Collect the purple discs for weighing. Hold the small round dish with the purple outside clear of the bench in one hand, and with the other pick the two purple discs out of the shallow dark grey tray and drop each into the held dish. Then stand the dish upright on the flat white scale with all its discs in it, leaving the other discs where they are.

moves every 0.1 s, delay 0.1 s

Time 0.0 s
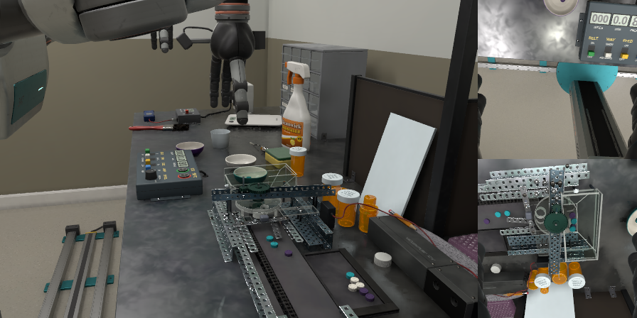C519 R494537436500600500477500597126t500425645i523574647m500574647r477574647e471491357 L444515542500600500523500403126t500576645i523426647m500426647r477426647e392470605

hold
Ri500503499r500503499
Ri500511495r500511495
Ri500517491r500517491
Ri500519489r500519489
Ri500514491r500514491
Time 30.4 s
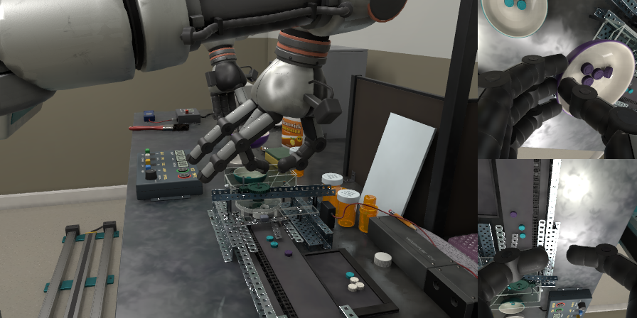C519 R508547378482598510410488458014t500484629i523602629m500515631r477602629e450504328 L495557483522594474564466431000t500509645i523499644m500494646r477499645e440488568

L491500555501491501500
L491500554501491501500e474495537
L491500554500491500500
L491500554500490500500
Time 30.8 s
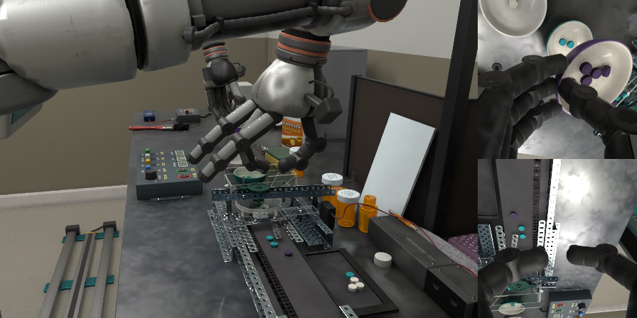C519 R508547378482598510410487458014t500484629i523602629m500515631r477602629e450504328 L491557507526594478573466440000t500509645i523499644m500494646r477499645e428487585

L491500554501490501500
L491500554501491501500
L491500553500491500500e466502529
L491500554500491500500e465501526
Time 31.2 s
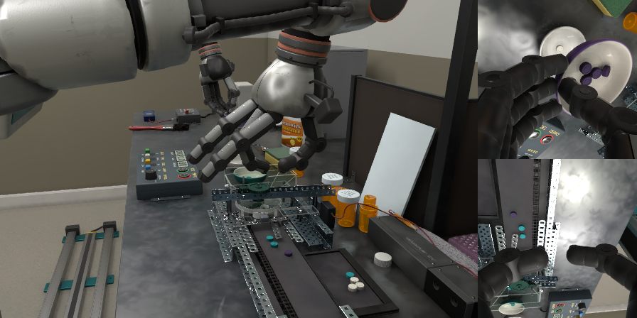C519 R508547378481598510410487458014t500484629i523602629m500515631r477602629e450504328 L487557531528594482581466452000t500509645i523499644m500494646r477499645e413488600

L491500554500491501500
L491500553500491501500
L491500553501491500500
L491500554501490500500
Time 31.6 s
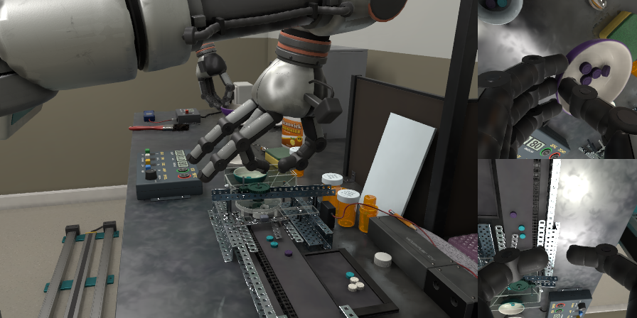C519 R508547378482598510410487458014t500484629i523602629m500515631r477602629e450504328 L482557554530594486587467463000t500509645i523499644m500494646r477499645e397491609

L492500554500491500500e468503514
L492500553500491500500e470504512
L492500553500491500500e472506510
L494502554501491500500
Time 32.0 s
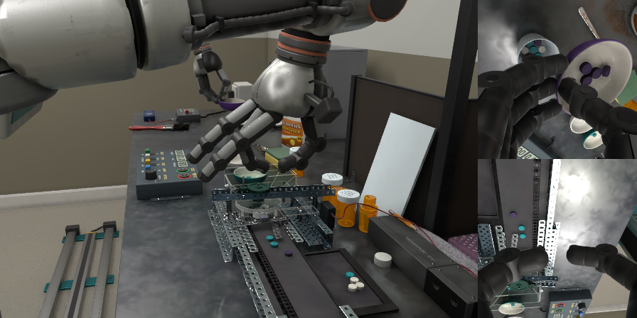C519 R508547378482598510410487458014t500484629i523602629m500515631r477602629e450504328 L479557578532594489591467476000t500509645i523499644m500494646r477499645e383493615

L498503554501491500500
L502504554500490500500
L506505553500490500500
L511507552501490500500
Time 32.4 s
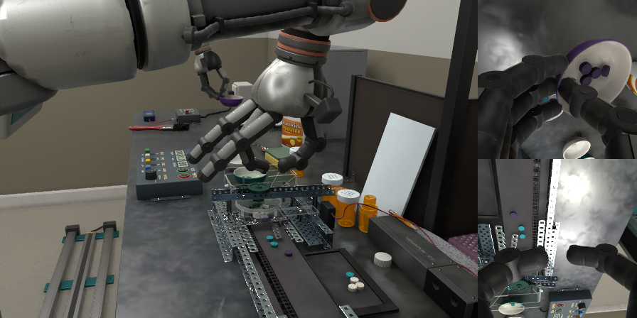C519 R508547378482598510410487458014t500484629i523602629m500515631r477602629e450504328 L479559602533594494594467489000t500509645i523499644m500494646r477499645e378496617

L515509550501490500500
L521511548501490500500
L525513546501490499500e528502492
Re499499500 L527514545501490499500e531504490
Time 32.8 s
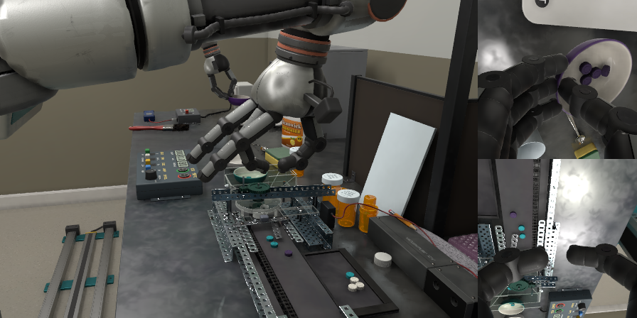C519 R508547378482598510410487458014t500484629i523602629m500515631r477602629e450504328 L487564624532595499595468503000t500509645i523499644m500494646r477499645e386498614

L528514544501491499500
L525524538501493499500
L521533531501495499500
L514531519502497499500
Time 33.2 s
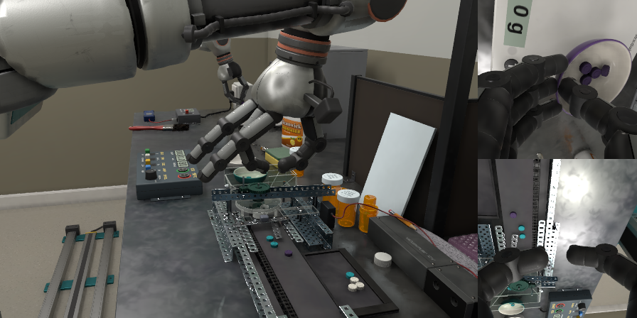C519 R508547378482598510410487458014t500484629i523602629m500515631r477602629e450503328 L497574642533595502594468513000t500510645i523499644m500494646r477499645e403507608

L507526509
L503516503
L502509500
L501505499500500500500
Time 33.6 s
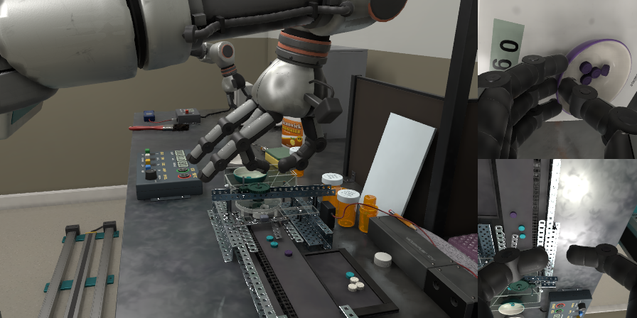C519 R508547378482598510410487458014t500484629i523602629m500515631r477602629e450503328 L499582644533594504593467514000t500509645i523499644m500494646r477499645e407512605

Lt500488495
hold
hold
Lt500494497i500502499m500507497r500502499
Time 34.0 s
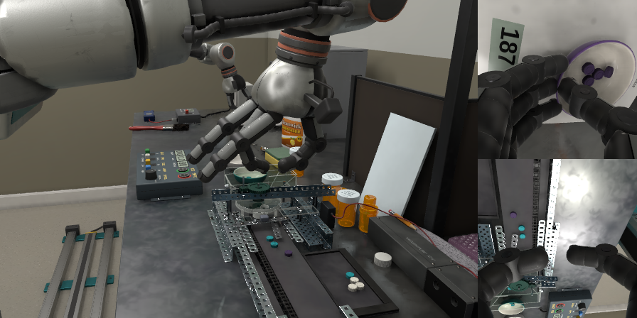C519 R508547378482598510410487458014t500484629i523602629m500515631r477602629e450503328 L499583644533594503593467514000t500509645i523499644m500494646r477499645e407512605

Lt500501500i500501500m500501500r500501500
Li500499500m500499500r500499500
Lt500502500i500498500m500498500r500498500
Lt500502500i500497500m500498500r500497500
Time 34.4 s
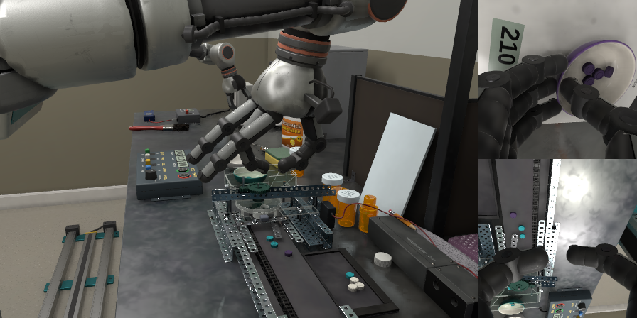C519 R508547378481598510410487458014t500484629i523602629m500515631r477602629e450503328 L499583644533594503593467514001t500511645i523498644m500492647r477498645e407512605

Lt500503500i500497500m500497500r500497500
Lt500508500i500488501m500491500r500488501
Li500487502m500491500r500487501
Li500488502
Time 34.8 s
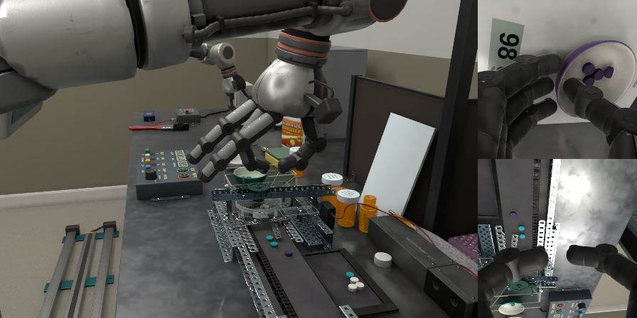C519 R508547378481598510410487458014t500484629i523602629m500515631r477602629e450503328 L499583644533594503593467514013t500517645i523489645m500486647r477489645e407512605

Lr500494501
Lr500497501
hold
L499493500
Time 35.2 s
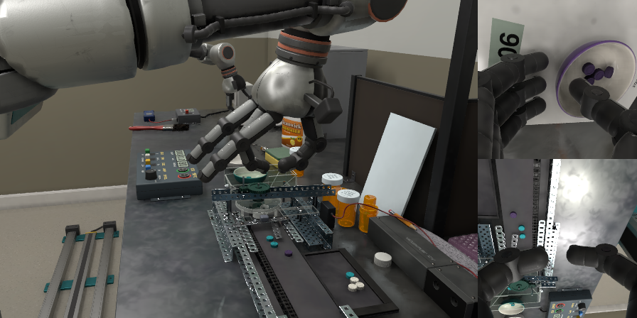C519 R508547378481598510410487458014t500484629i523602629m500515631r477602629e450503328 L499583644533594503593467514019t500520645i523483646m500482647r477483646e407512605

L497481500i500499500
L492471499
L486466497
L478463497
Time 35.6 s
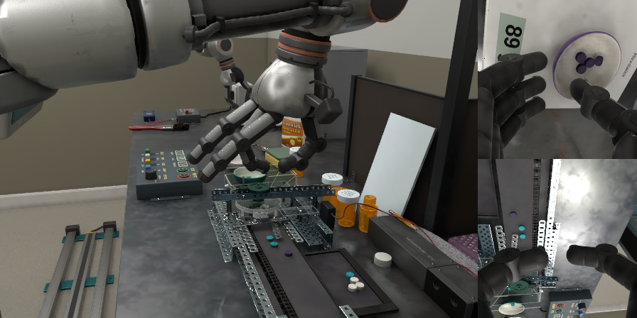C519 R508547378481598510410487458014t500484629i523602629m500515631r477602629e450503328 L495572644533594504593467514020t500520645i523482646m500482647r477483647e400505609

L470460496
L469463496
L474471497
R500500500 L484482498
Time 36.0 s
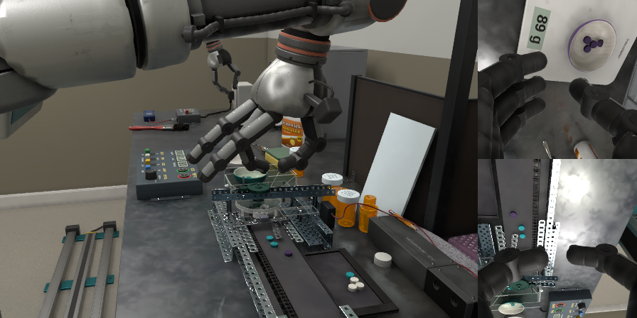C519 R508547378482598510410487458014t500484629i523602629m500515631r477602629e450503328 L483556642534594504593466514020t500520645i523482646m500482647r477483647e385497615

L494492499
hold
hold
hold
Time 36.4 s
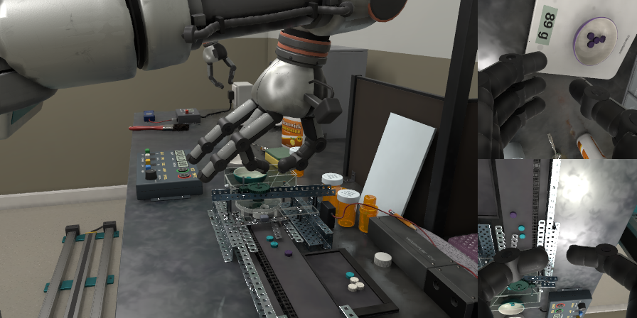C519 R508547378481598510410487458014t500484629i523602629m500515631r477602629e450503328 L482554642533594503593467514020t500520645i523482646m500482647r477483647e383497615

hold
hold
hold
hold
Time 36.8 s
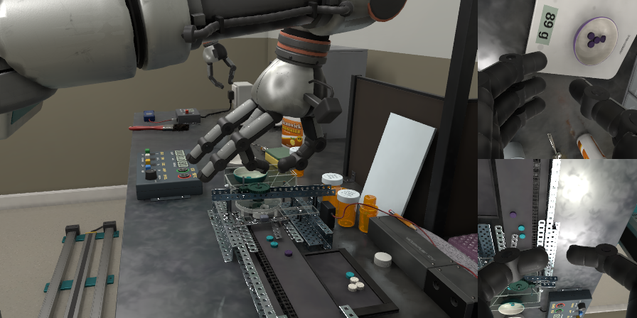C519 R508547378481598510410487458014t500484629i523602629m500515631r477602629e450503328 L482554642533594503593467514020t500520645i523482646m500482647r477483647e383497615

hold
hold
hold
hold
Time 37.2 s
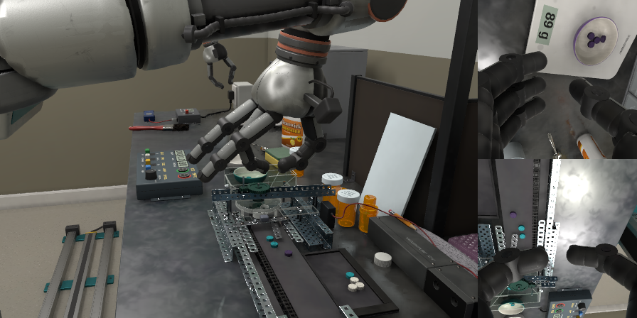C519 R508547378481598510410487458014t500484629i523602629m500515631r477602629e450503328 L481554642533594503593467514020t500520645i523482646m500482647r477483647e383497615

done
